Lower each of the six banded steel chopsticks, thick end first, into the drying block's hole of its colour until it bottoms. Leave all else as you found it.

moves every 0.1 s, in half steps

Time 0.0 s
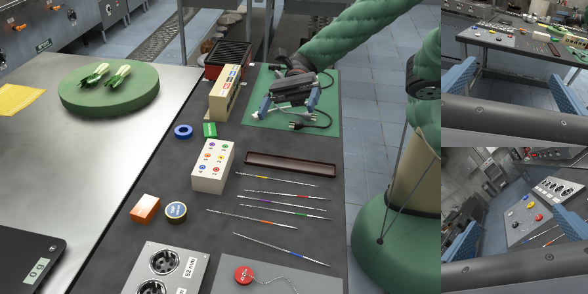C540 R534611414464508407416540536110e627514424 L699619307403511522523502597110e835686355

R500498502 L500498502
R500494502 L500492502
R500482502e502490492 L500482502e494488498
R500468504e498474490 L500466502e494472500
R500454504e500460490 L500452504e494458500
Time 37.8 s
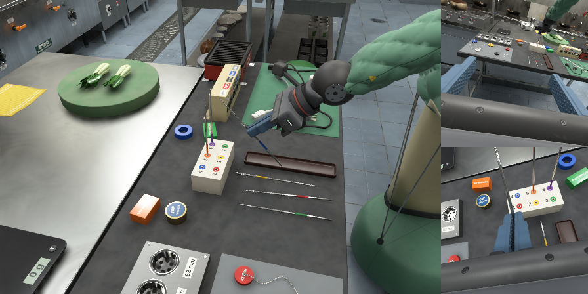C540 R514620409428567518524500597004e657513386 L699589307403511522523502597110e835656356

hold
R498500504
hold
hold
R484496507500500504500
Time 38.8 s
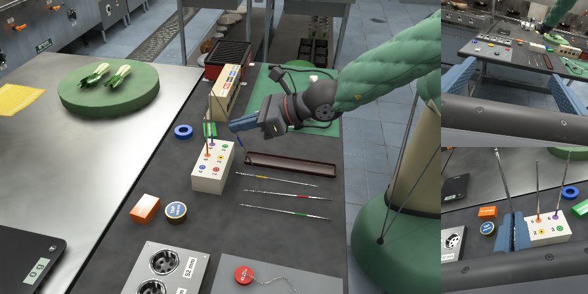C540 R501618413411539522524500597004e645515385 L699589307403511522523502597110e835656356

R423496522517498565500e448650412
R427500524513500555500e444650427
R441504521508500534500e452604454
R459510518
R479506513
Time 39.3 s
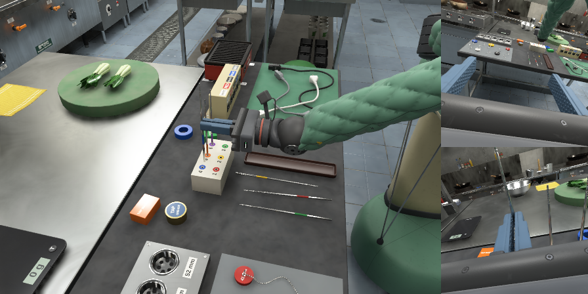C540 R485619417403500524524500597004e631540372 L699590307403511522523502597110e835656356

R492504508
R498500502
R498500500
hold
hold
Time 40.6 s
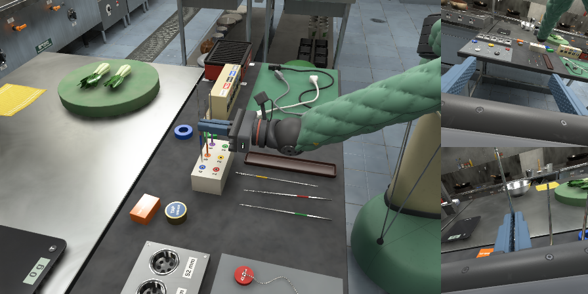C540 R484620418403500524524500597004e630542372 L699590307403511522523502597110e835656356

R500500502
R500504502
R500508504
R498510504
R498510504
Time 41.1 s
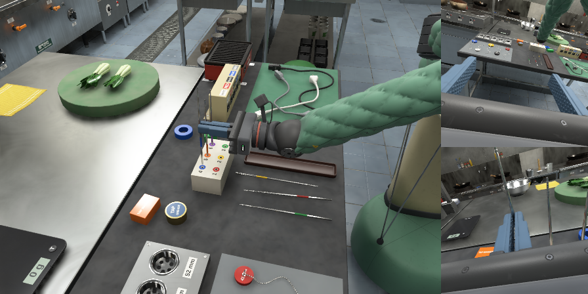C540 R484622418403500524524500597004e630543371 L699590307403511522523502597110e835656356

R500510502
R500510502e498518494
R500508502
R498506504
R500504504
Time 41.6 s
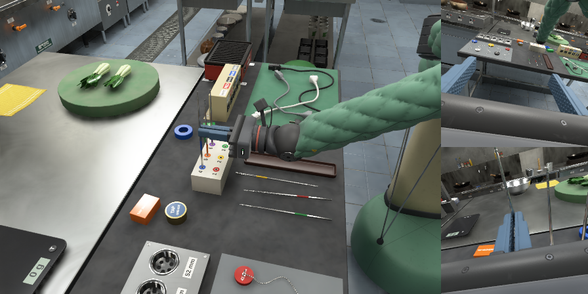C540 R484625418403500524524500597004e629545371 L699589307403511522523502597110e835656356

R500506504
R500508504
R498510502
R498510502
R500510504
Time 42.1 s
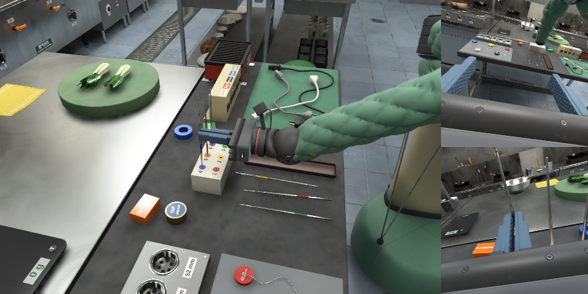C540 R484627417403500524524500597004e628547370 L699590307403511522523502597110e835656356

R500510504
R500510504
R500510502e496518494
R500510502
R498510504
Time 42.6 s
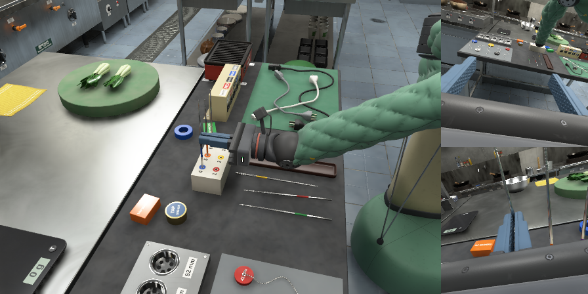C540 R484630418403500524524500597004e627549370 L699590307403511522523502597110e835656356

R498510504
R500510502
R500508502
R500508502
R500510502
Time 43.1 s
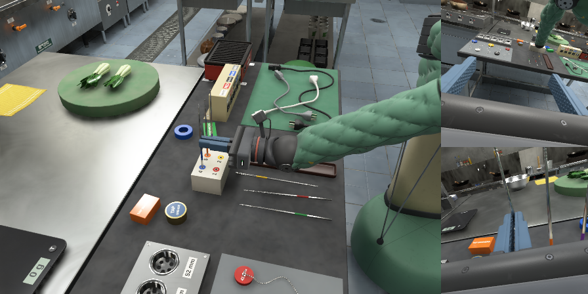C540 R484633418403500524524500597004e626551369 L699590307403511522523502597110e835656356

R500510502
R498510502
R498510502e494516496
R500508502
R500506502
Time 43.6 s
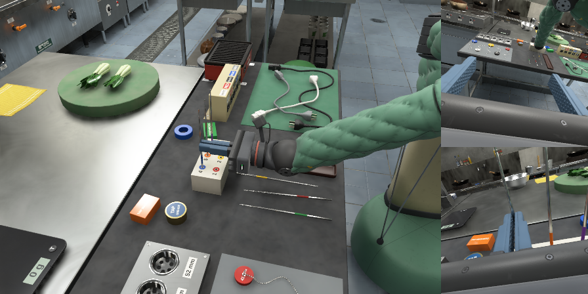C540 R484636418403500524524500597004e625553368 L699589307403511522523502597110e835656356

R500506504
R500506504
R500506502
R500506502
R498508502
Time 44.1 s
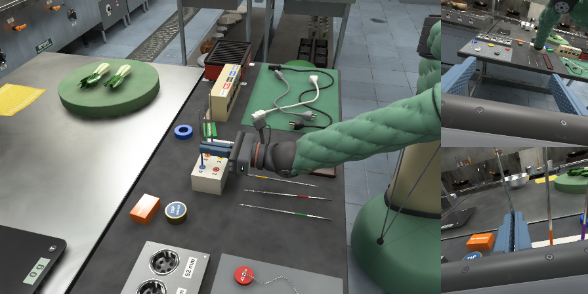C540 R484637418403499524524500597004e625555368 L700589307403511522523502597110e835656356

R498500502
hold
hold
hold
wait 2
R500500504500500500512
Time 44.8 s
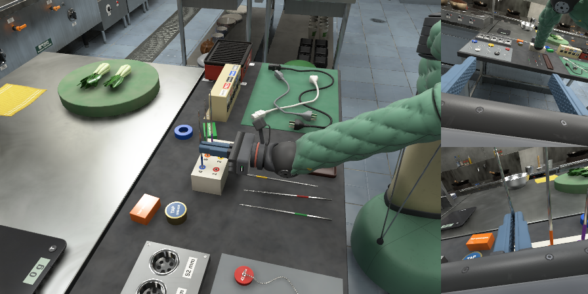C540 R484637418403500524524500597004e625555368 L699590307403511522523502597110e835656356

hold
hold
hold
R500498502
R506498502
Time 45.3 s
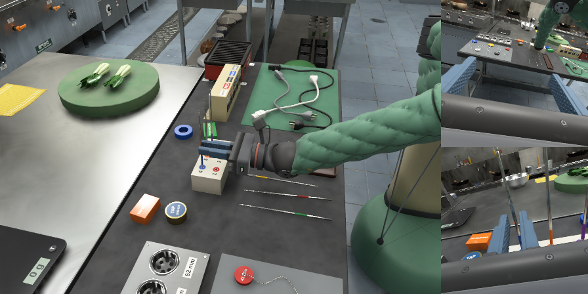C540 R484637418403500524524500597016e625555368 L699589307403511522523502597110e835656356

R514496497498500498500
R539498488495500488500e536474500
R567500477493500476500e558440507
R579504472490500456500e563410523
R571508471485500441500
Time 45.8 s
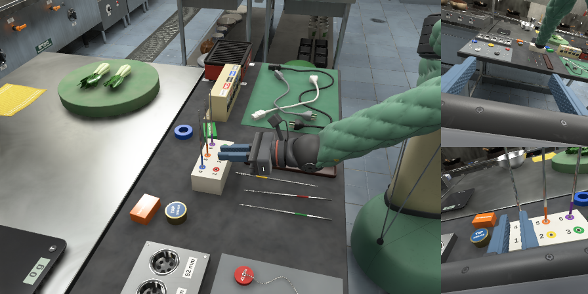C540 R498639412405523523523500597016e635542371 L699590307403511522523502597110e835656356

R563514473483500431500
R563520471482498423500
R566526465480498417500
R568528463480500413500
R568534461480500411500
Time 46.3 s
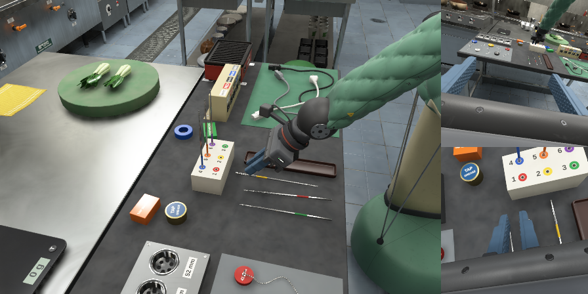C540 R516645403444582513523500597016e638513388 L699589307403511522523502597110e835656356

R566538463480498413500
R558544467480500419500
R547552476485500433500
R535552480490500450500
R519538489493500472500
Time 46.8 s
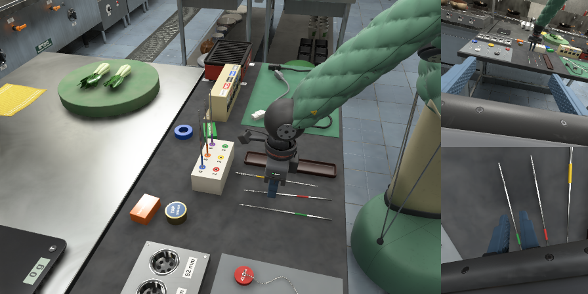C540 R529657395498600501522499598016e619511395 L699589307403511522522502597110e835656356

R508520498
hold
hold
hold
hold
hold
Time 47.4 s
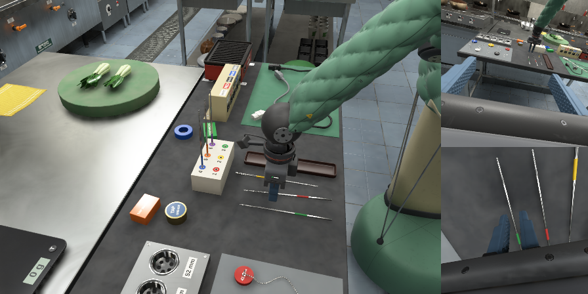C540 R529659395500600500522500598016e616511396 L699589307403511522523502597110e835656356

hold
R500498500
hold
R500498500
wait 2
R508504498
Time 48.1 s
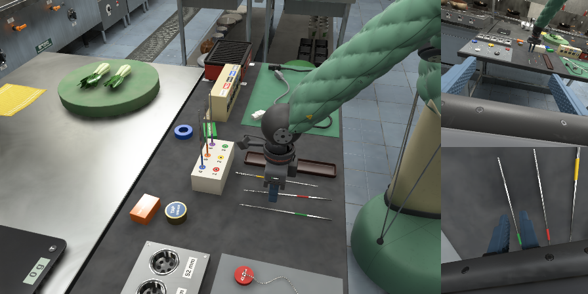C540 R529659394500600500522500598016e616511396 L699590307403511522523502597110e835656356

R518514493
R527530489
R531542486
R522540491
R512530495
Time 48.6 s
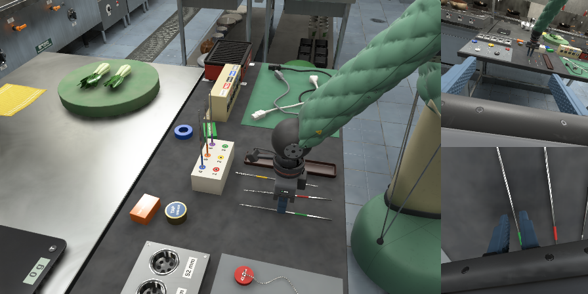C540 R535667391500600500522500598016e616515393 L699590307403511522523502597110e835656356

R504518500
R500508502500500500484
hold
hold
hold
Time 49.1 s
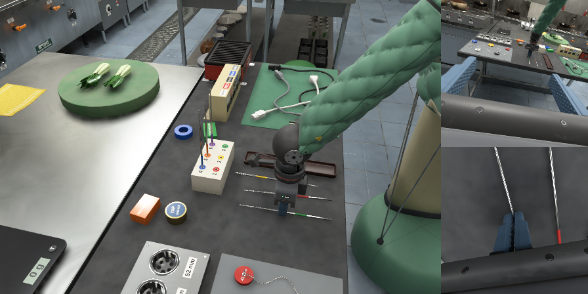C540 R535670391500600500522500598004e615516393 L699590307403511522523502597110e835656356

hold
R500492502
R500482504
R496454508500500506500
R493426512503500514500e560478493
R487400521507500530500e599476485
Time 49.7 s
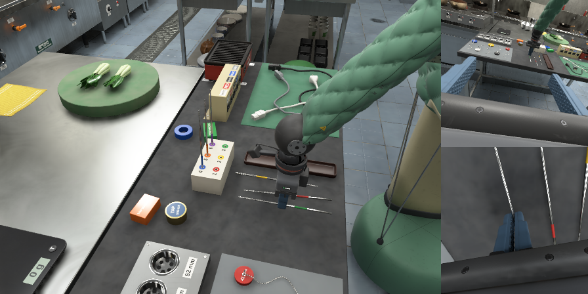C540 R535664392497600500522500598004e621511394 L699590307403511522523502597110e835656356

R479394527510502546500
R474392535513502553500
R468396542515502555500
R460402548515502555500
R453408556513500555500
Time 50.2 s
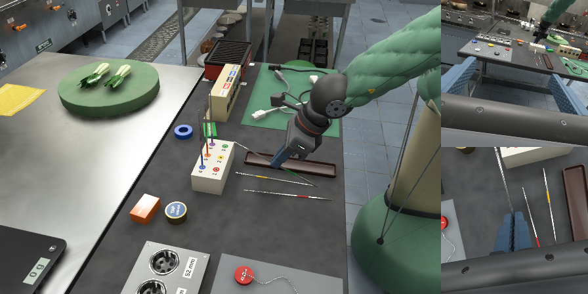C540 R527634401452587511523500597004e652508390 L700590307403511522523502597110e835656356

R447420565512500551500
R445432569512502543500
R455456556507502528500
R468476540503500514500 L498498502
R483492523
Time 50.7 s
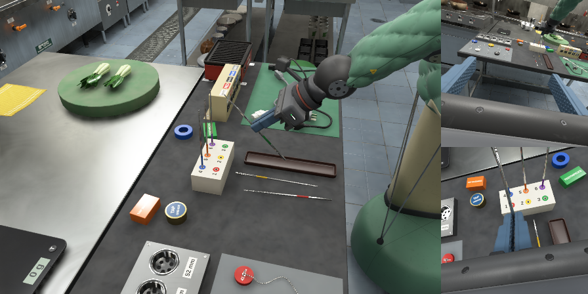C540 R516620415428567517524500597004e653504394 L699590307403511522523502597110e835656356

hold
hold
R500498502
R498498506
R491498514500500504500 L498496504
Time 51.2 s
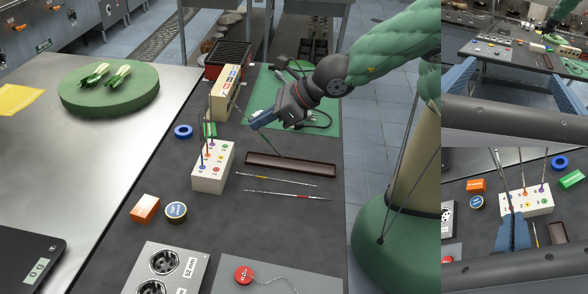C540 R516619416428567517524500597004e652503394 L699590307403511522523502597110e835656356

R481496527503500512500
R472496541508500532500
R464492552513500553500
R461492558517500569500
R459494560518500573500
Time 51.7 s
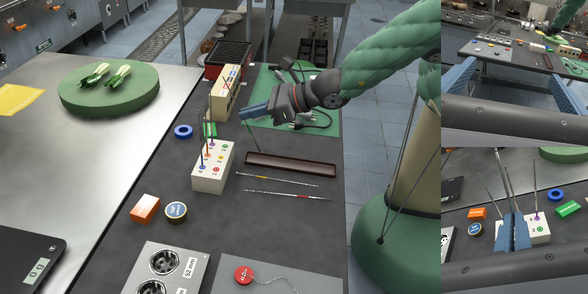C540 R508618426410537522524500597004e640505394 L700589308403511522523502597110e835656356

R459498560515500563500
R461500558512500551500
R468504550507500530500e450590452
R478508537503500512500e461546480
R487506525e478524491
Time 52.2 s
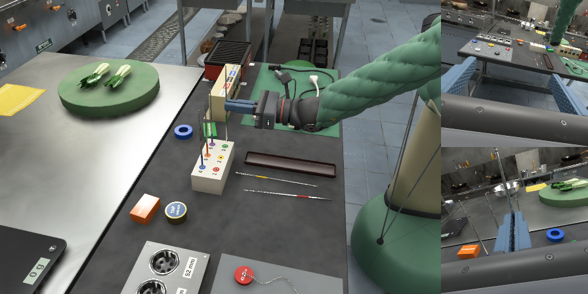C540 R500619438403501524524500597004e626527381 L699590307403511522523501597110e835656356

R497506512e494520490
Re502514492
R500500500
hold
hold
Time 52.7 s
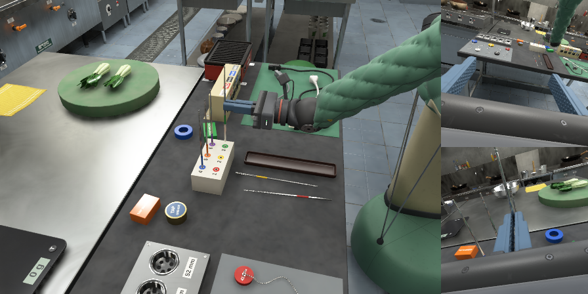C540 R499620439403500524524500597004e625528381 L699590307403511522523502597110e835656356

hold
hold
hold
R500498504
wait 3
R498502502
R498506502
R500510504
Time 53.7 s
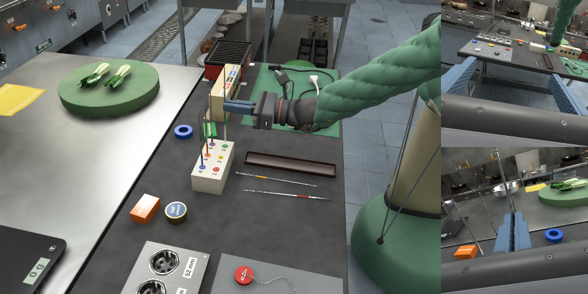C540 R499621440403500524524500597004e624529380 L699590307403511522523502597110e835656356

R500510504
R500510504
R498508502
R498508502
R500506502
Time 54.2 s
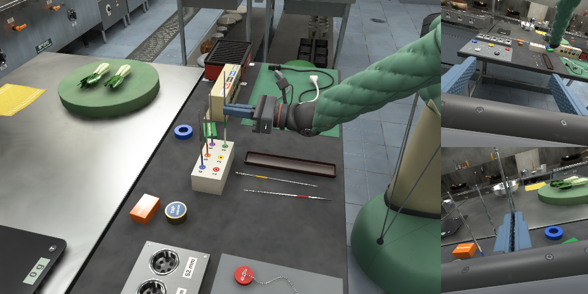C540 R499624440403500524524500597004e623531379 L699590307403511522523502597110e835656356

R500506504
R500506504e500512494
R500508502e498514494
R500508502
R500510502
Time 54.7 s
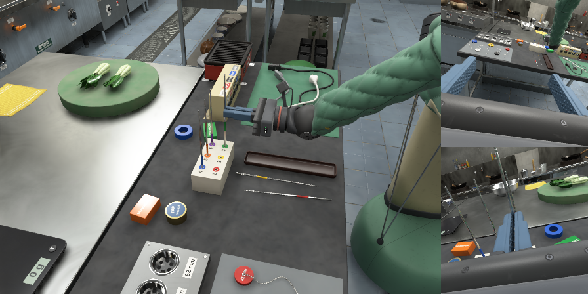C540 R499626440403500524524500597004e622533379 L699589307403511522523502597110e835656356

R498510504
R498510504
R500510502
R500510502
R500510502
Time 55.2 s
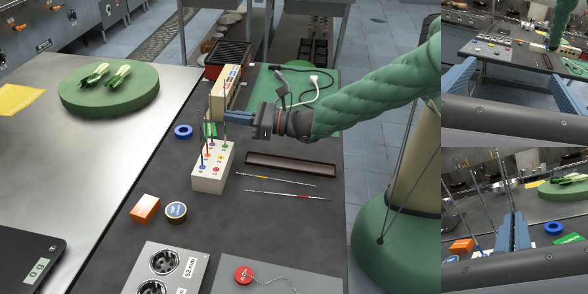C540 R499629440403500524524500597004e621536378 L699590307403511522523502597110e835656356

R500510504
R500510504
R500510504e498514494
R498510502e498514494
R498508502e500516492
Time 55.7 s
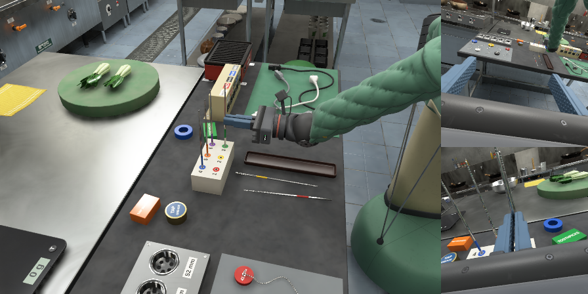C540 R499632440403500524524500597004e619538377 L699590307403511522523502597110e835656356

R500508502e502518490
R500510502e500518490
R500512502e500520490
R500510502e502518492
R500510502e502518492
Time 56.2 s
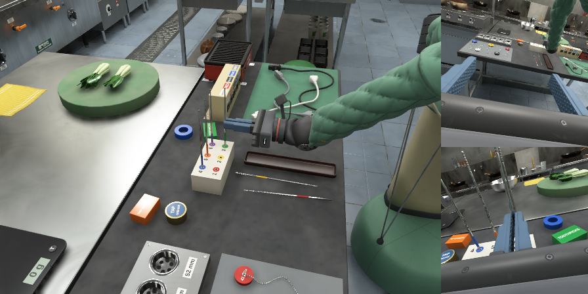C540 R499635440403500524524500597004e618541376 L699590307403511522523502597110e835656356

R500508502e502518492
R498506502e502516492
R498506504e502514492
R500506504e502514492
R500506504e502514492
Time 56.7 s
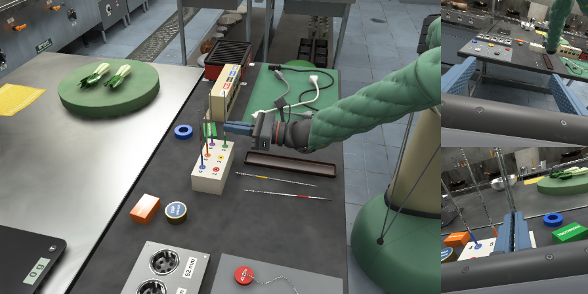C540 R499637440403500524524500597004e617543375 L699590307403511522523502597110e835656356

R500506502e502514494
R500510502
R498500502
hold
hold
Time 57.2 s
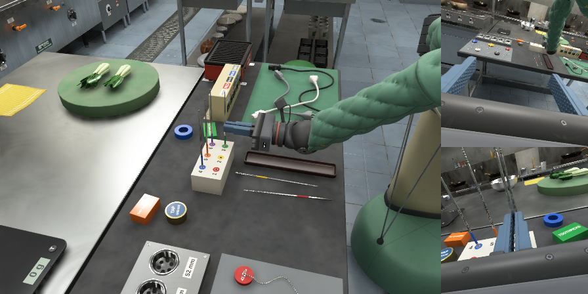C540 R499637440403500524524500597004e617543375 L699590307403511522523502597110e835656356

hold
R500500504
hold
R500500504500500500512
hold
hold
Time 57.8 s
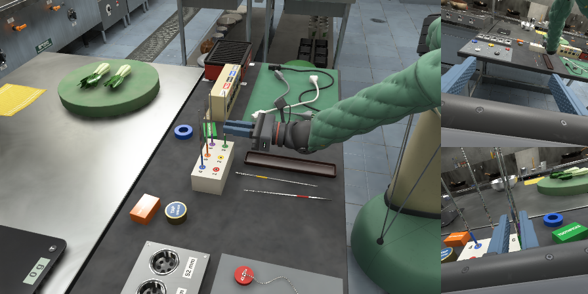C540 R499638440403500524524500597016e617543375 L699590307403511522523502597110e835656356

hold
R502496502
R510496500
R524498495510500494500
R543500486527500483500e565502477
R553500479547496472500e589504472
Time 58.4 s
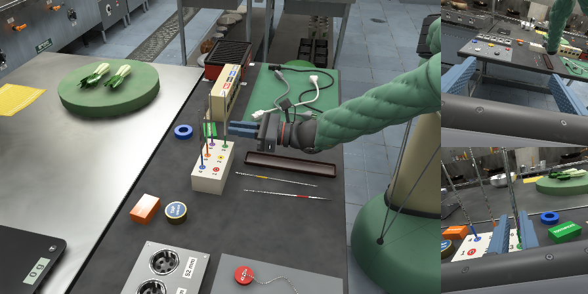C540 R504638438403503524523490597016e623543373 L699590307403511522523502597110e835656356

R545502482564494461500e595510471
R535504486576490454500e595516473
R529506487580484452500e589518478
R527510487580480450500e581518480
R525510487578476452500e567514487
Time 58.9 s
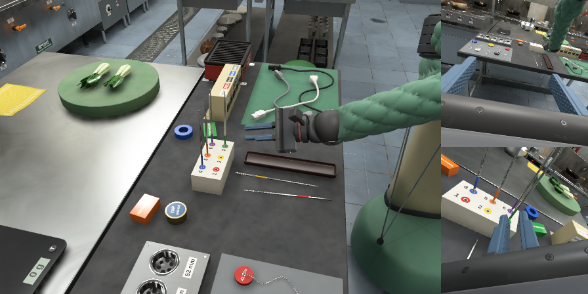C540 R514639433406526522496428569016e644543368 L700590307403511522523502597110e835656356

R525510485578472452500e560506491
R523512485574468452500
R523512485572464453500
R523514485570458453500
R523516485568454455500
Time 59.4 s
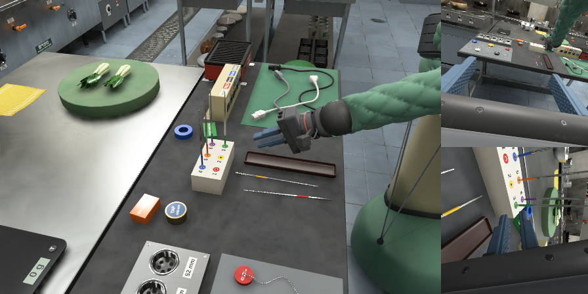C540 R521643428416550521449414502016e653538370 L700590307403511522523502597110e835656356

R521516485566450455500
R519518485562446455500
R519520485560442455500
R517522487558438455500
R517524487554436455500
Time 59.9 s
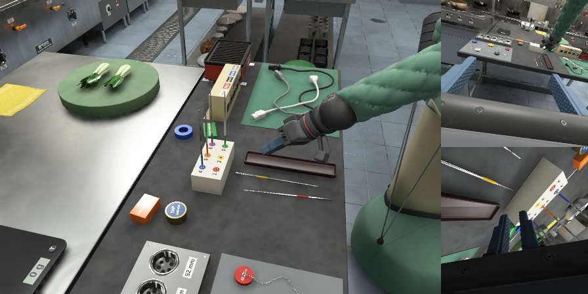C540 R527648424431570517440458432016e647522379 L700590307403511522523502597110e835656356

R515528487550436458500
R511534487542438462500
R508536492531450470500
R504528496515470483500
R500518500506490494500
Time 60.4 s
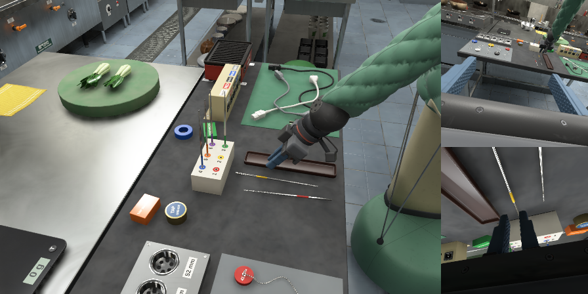C540 R529656421446583513475499403016e632510391 L699589307403511522523502597110e835656356

hold
R500500502500500498500
hold
hold
R492508504
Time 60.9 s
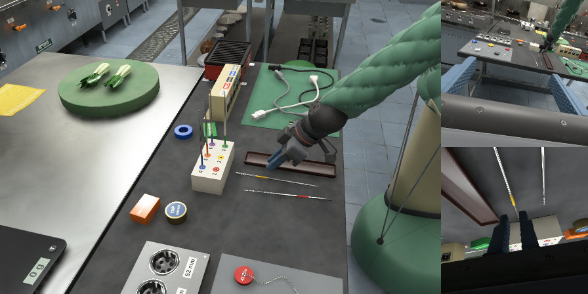C540 R529657421447584514476500403016e630510392 L699589307403511522523502597110e835656356

R484518507e477526485
R478534509e469544475
R475546511e466556468
R480542509e476556467
R490530506e487542475
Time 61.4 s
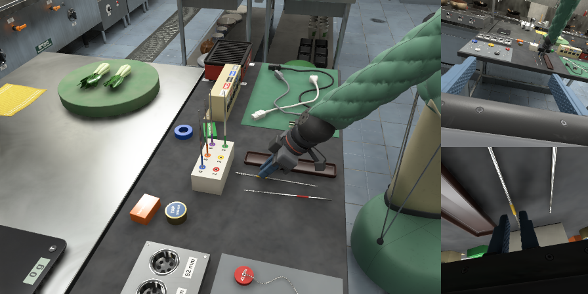C540 R525665422447584514476501403016e624520386 L699590307403511522523502597110e835656356

R498516504e493528482
R500508504498500500484e496516490
Re498510494
hold
R498500500
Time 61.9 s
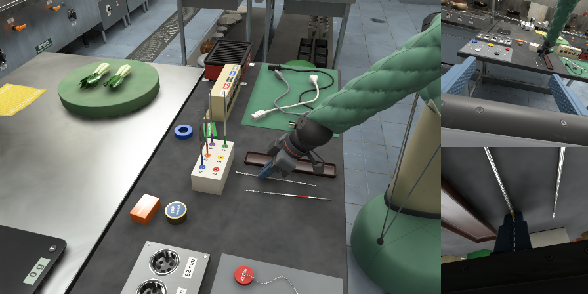C540 R524669423447584513476500403004e624523384 L700589307403511522523502597110e835656356

hold
R498494500
R498484502498502502500
R498462504490518504500
R500446506478538509500
R500444508467560514500
